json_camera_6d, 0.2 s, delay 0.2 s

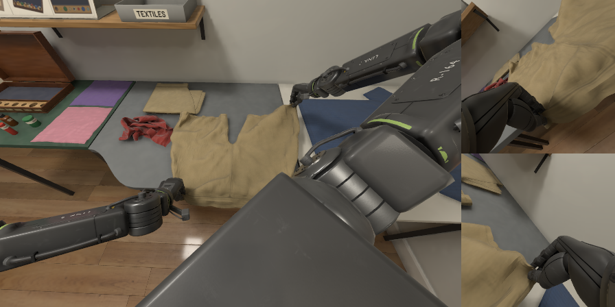R 268 -217 661, -4 46 89, -30 -85 43, 0, tips 14 28 104, 18 43 106, 3 39 106, -11 38 103, -24 40 91. L -169 141 529, 0 54 84, -2 84 -54, 0, tips 12 -31 105, 19 -44 106, 3 -43 107, -11 -38 102, -23 -40 92. Base. Head -41 54. Camera 535, 0 -58 -81
{"right": {"position": [0.268, -0.217, 0.661], "rotation": [-0.952, 0.249, -0.176, -0.302, -0.853, 0.426], "gripper": 0.000, "thumb": [0.014, 0.028, 0.104], "index": [0.018, 0.043, 0.106], "middle": [0.003, 0.039, 0.106], "ring": [-0.011, 0.038, 0.103], "little": [-0.024, 0.040, 0.091]}, "left": {"position": [-0.169, 0.141, 0.529], "rotation": [1.000, 0.019, -0.015, -0.025, 0.842, -0.540], "gripper": 0.000, "thumb": [0.012, -0.031, 0.105], "index": [0.019, -0.044, 0.106], "middle": [0.003, -0.043, 0.107], "ring": [-0.011, -0.038, 0.102], "little": [-0.023, -0.040, 0.092]}, "base": [0.000, 0.000, 0.000], "head": [-0.720, 0.950]}

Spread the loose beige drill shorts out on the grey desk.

{"right": {"position": [0.288, -0.210, 0.686], "rotation": [-0.975, 0.183, -0.129, -0.221, -0.873, 0.434], "gripper": 0.000, "thumb": [0.018, 0.062, 0.086], "index": [0.016, 0.022, 0.095], "middle": [0.005, 0.029, 0.100], "ring": [-0.011, 0.039, 0.102], "little": [-0.024, 0.040, 0.091]}, "left": {"position": [-0.169, 0.141, 0.529], "rotation": [1.000, 0.018, -0.014, -0.023, 0.841, -0.541], "gripper": 0.000, "thumb": [0.017, -0.067, 0.085], "index": [0.015, -0.021, 0.094], "middle": [0.004, -0.029, 0.099], "ring": [-0.011, -0.039, 0.103], "little": [-0.023, -0.041, 0.092]}, "base": [0.000, 0.000, 0.000], "head": [-0.718, 0.950]}
